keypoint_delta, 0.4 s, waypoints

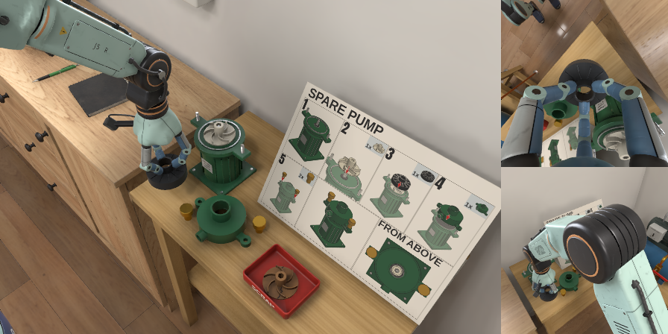R -195 724 650, 0 100 -1, 49 1 87, 27, tips 0 -22 145, 19 10 145, -18 10 145. Camera 1625, -1 75 66, 100 2 0

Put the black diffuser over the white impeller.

R548413532506500512491500487t500516492i478488487m521488487
